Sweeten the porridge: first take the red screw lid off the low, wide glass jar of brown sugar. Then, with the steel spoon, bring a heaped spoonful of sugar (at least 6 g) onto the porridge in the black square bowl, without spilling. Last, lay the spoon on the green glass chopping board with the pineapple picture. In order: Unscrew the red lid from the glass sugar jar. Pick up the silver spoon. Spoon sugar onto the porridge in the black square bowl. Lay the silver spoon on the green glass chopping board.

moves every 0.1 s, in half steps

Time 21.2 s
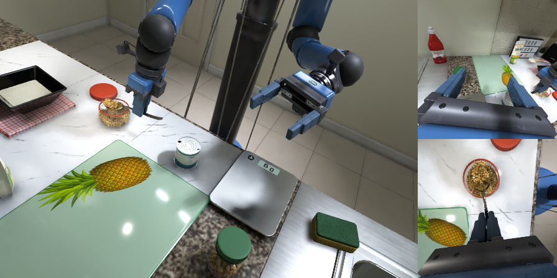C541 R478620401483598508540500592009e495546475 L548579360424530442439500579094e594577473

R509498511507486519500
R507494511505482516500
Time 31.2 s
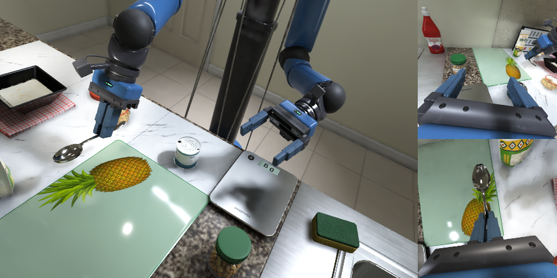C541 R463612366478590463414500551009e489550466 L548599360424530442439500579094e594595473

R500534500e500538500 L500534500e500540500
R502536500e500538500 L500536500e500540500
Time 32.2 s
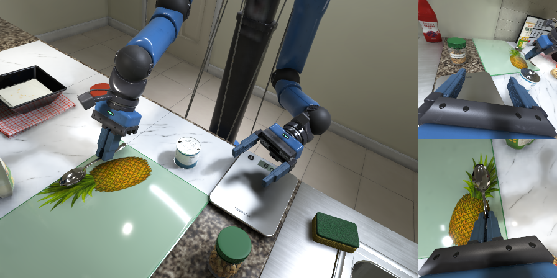C541 R463630366478591464414500551009e489570466 L548616360424530442439500579094e594615473

hold
hold
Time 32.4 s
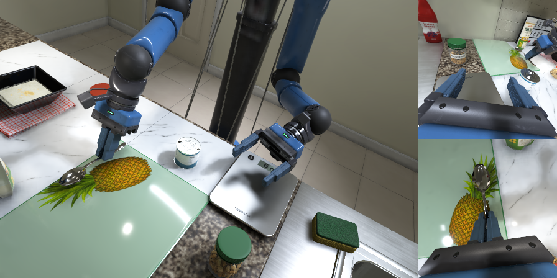C541 R463629366478591463414500551009e489570466 L548616360424530442439500579094e594614473

hold
R500504500
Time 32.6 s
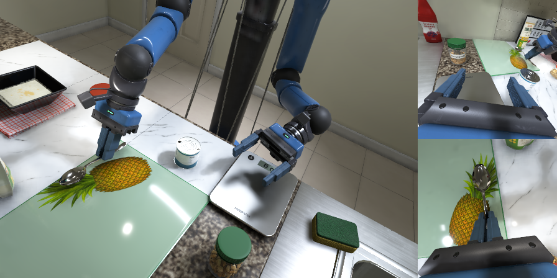C541 R463629366478591463414500551009e489570466 L548616360424530442439500579094e594614473

R500508500
R500512500
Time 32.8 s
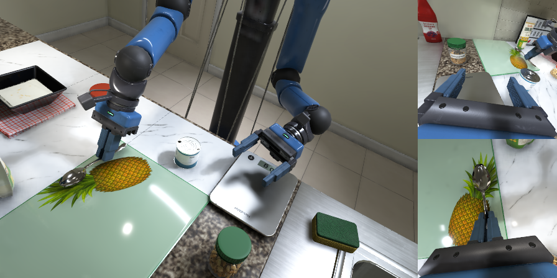C541 R463630366478591464414500551009e489569466 L548616360424530442439500579094e594614473

R500514502 L500500502
R500514502
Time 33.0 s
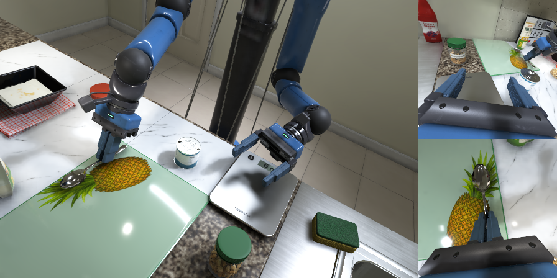C541 R463632366478591464414500551009e489569466 L548616360424530442439500579094e594614473

R500510500500500500523
hold
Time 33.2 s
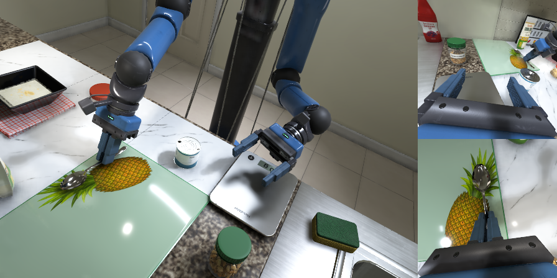C541 R463633366478591464414500551009e489568466 L548616360424530442439500579094e594614473

hold
hold
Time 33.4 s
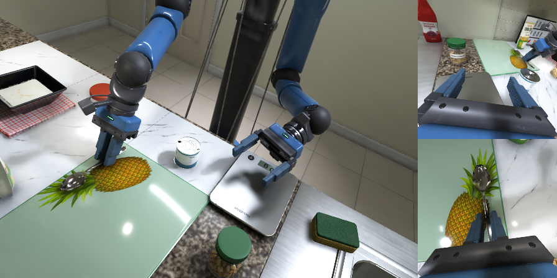C541 R463633366478591464414500551027e489568465 L548616360424530442439500579094e594614473

hold
hold
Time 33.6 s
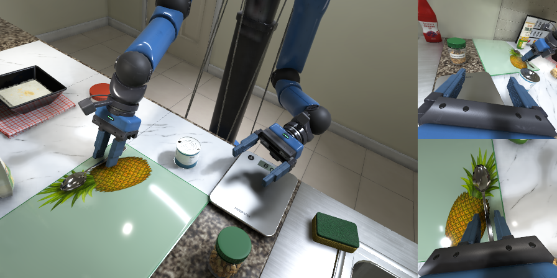C541 R463633366478591464414500551032e489568465 L548616360424530442439500579094e594614473

hold
R500494502
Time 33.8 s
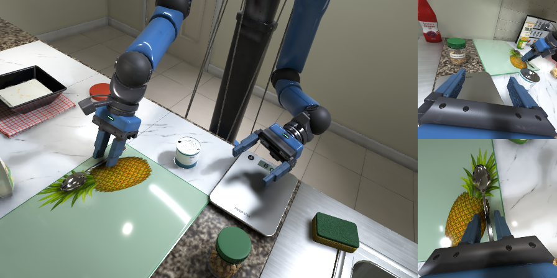C541 R463633366478591464414500551032e489568465 L548616360424530442439500579094e594614473

R502484502
R502466506
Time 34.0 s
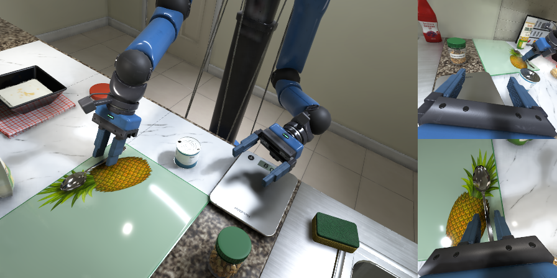C541 R464632366478591464414500551032e489569466 L548616360424530442439500579094e594614473

R503450514
R506436530
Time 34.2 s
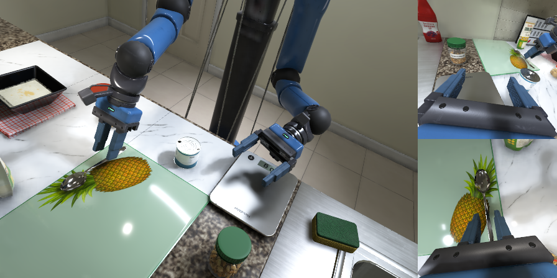C541 R464626367478591463414500551032e489573468 L548616360424530442439500579094e594614473

R509428543
R511424549
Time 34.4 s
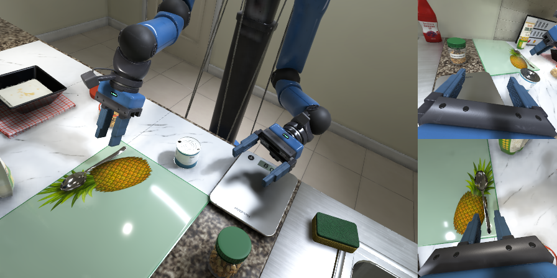C541 R465618372478590463414500551032e490578471 L548616360424530442439500579094e594614473

R511430549
R509448539
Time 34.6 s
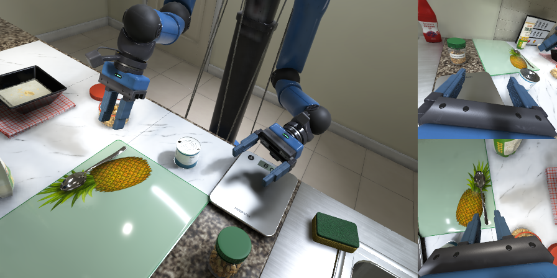C541 R466610377478590463414500551032e490582474 L548616361424530442439500579094e594614473

R506466525
R503484512
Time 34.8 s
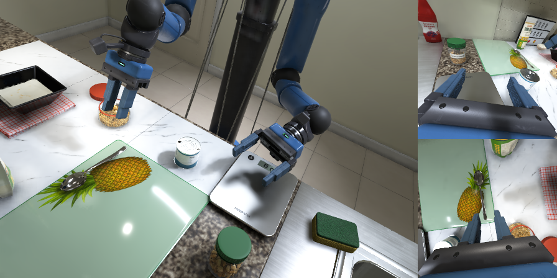C541 R467606380478590463414500551032e490583475 L548616361424530442439500579094e594614473

hold
hold
